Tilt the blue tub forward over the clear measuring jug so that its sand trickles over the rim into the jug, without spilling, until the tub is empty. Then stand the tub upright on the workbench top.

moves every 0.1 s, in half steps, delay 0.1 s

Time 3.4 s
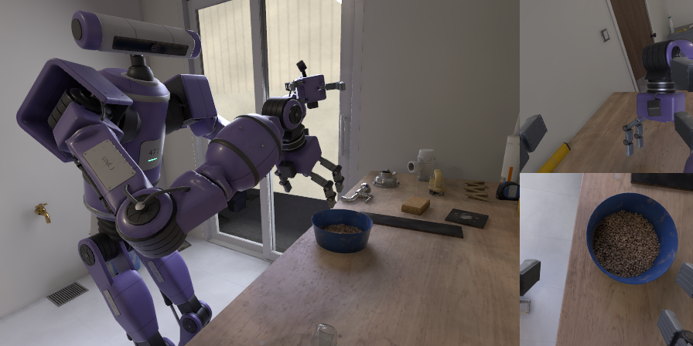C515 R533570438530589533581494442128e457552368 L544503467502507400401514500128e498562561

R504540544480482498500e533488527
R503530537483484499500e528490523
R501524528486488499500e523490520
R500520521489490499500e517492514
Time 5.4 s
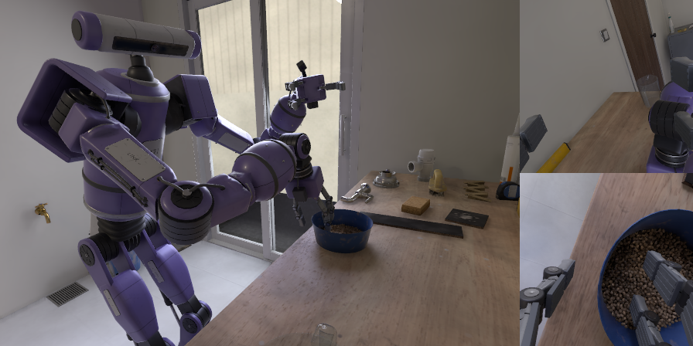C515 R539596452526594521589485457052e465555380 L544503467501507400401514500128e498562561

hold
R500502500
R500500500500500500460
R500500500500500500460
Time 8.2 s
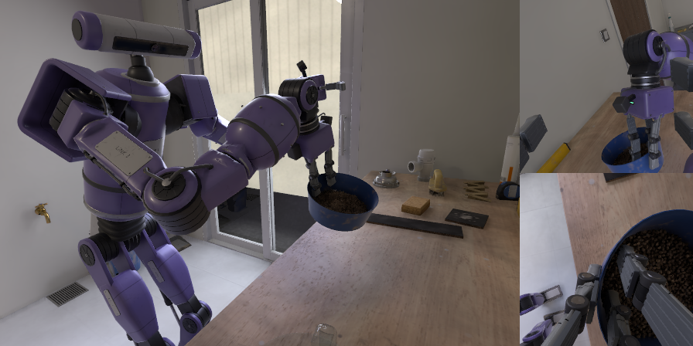C515 R539559435526591532551515415014e464545372 L544503467501507400401514500128e498562561

R492460441511524501500
R493460437510524499500
R492464433510524499500e471502472
R491466428510524499500e468504472
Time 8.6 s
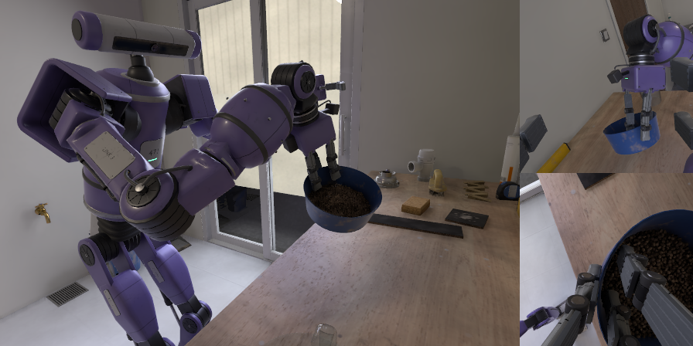C515 R537551421532588536534524409014e459544364 L544503467501507400401514500128e498562561

R492468426511524498500e464498467
R489468420511524498500e459496464
R488468415510524497500
R485472412510524497500
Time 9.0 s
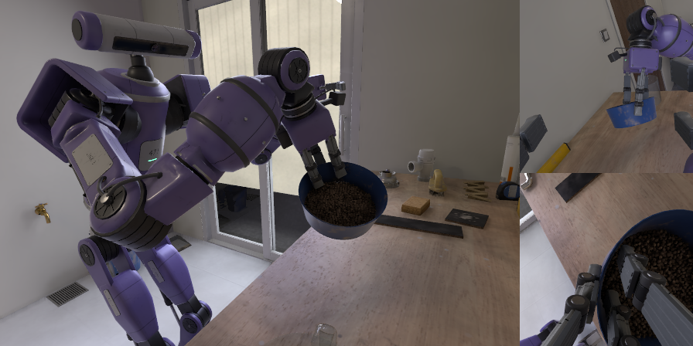C515 R535544402540583538515535407014e448545356 L544503467501507400401514500128e498562561

R486472410510524497500
R484474408510524497500
R483476407509524495500e456500477
R482480405507522496500
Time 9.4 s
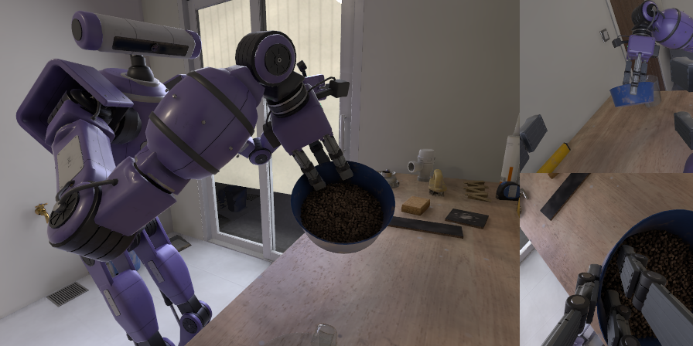C515 R532539382549579538500543410014e438545349 L544503467501507400401514500128e498562561

R482482405507522496500
R483484407509522495500
R482484408508520493500
R479486408506520495500e464500486
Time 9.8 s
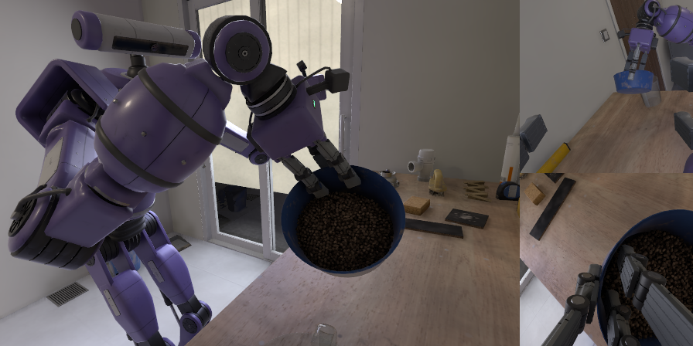C515 R529536363556575536488550414014e431544346 L544503467501507400401514500128e498562561

R480486412506518495500
R484490426505516496500
R487492442502512496500
R490496461500508497500
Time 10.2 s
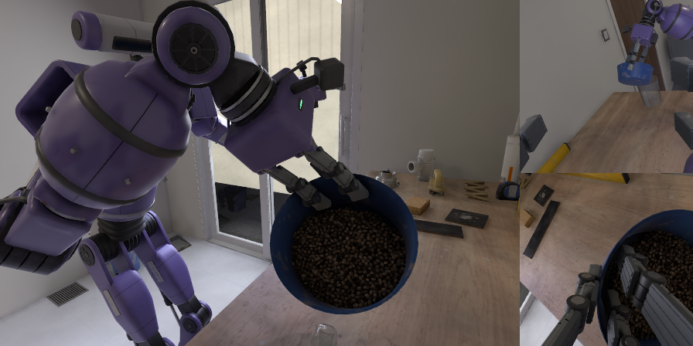C515 R525534345563571532480555419014e424544343 L544503467501507400401514500128e498562561

R492496475502506499500
R497496490
hold
R500496500497500500500
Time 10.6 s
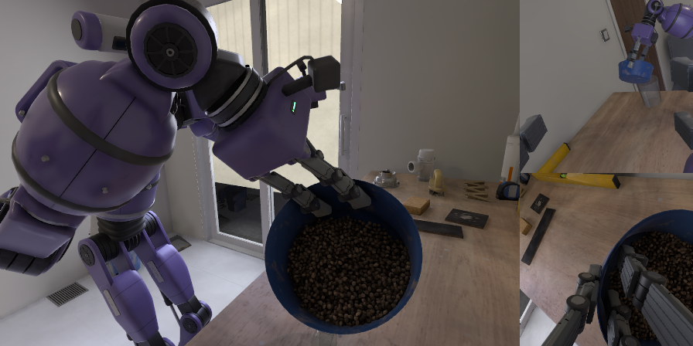C515 R524534341564570531477556421014e421543342 L544503467501507400401514500128e498562561

hold
hold
R498496501497500500500
hold
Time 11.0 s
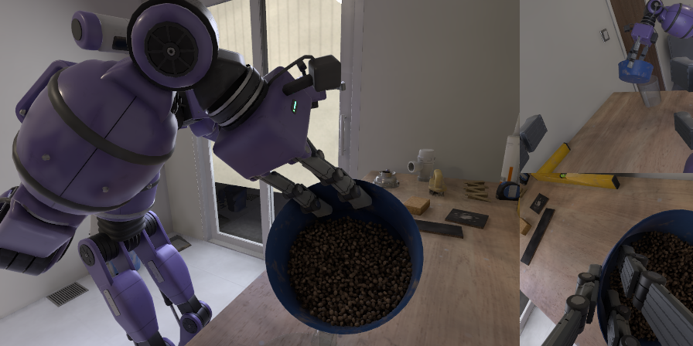C515 R524534340564570531477556420014e421543342 L544503467501507400401514500128e498562561

hold
hold
hold
hold
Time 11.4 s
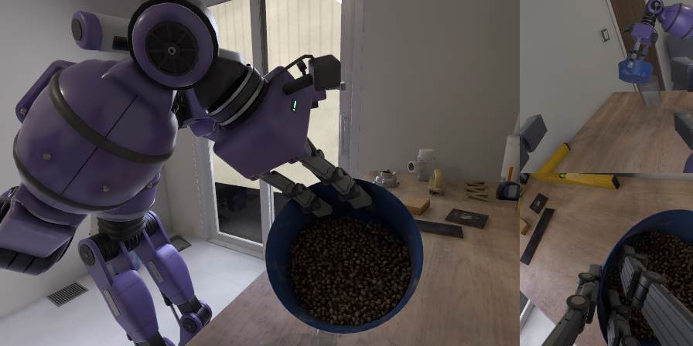C515 R524534341564570531477556420014e421543342 L544503467501507400401514500128e498562561

hold
hold
hold
R497496500499500498500
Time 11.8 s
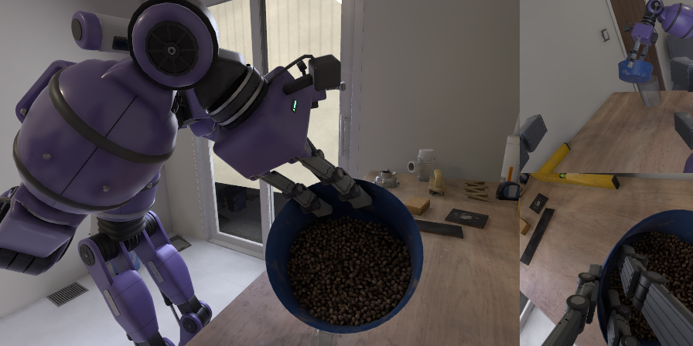C515 R524534341564570531477556420014e421543342 L544503467501507400401514500128e498562561

R496494498502500496500
R495494494505500493500
R491494489508500493500
R488492486511500491500
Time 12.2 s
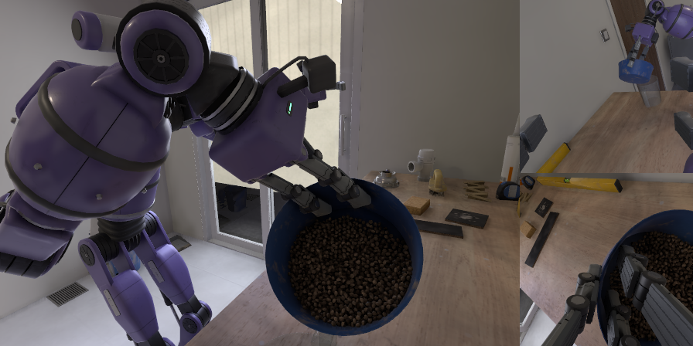C515 R524534340567567533479559422014e420544342 L544503467501507400401514500128e498562561

R487492485514500488500
R486494483515500487500
R486494483514500488500
R487494485512500490500
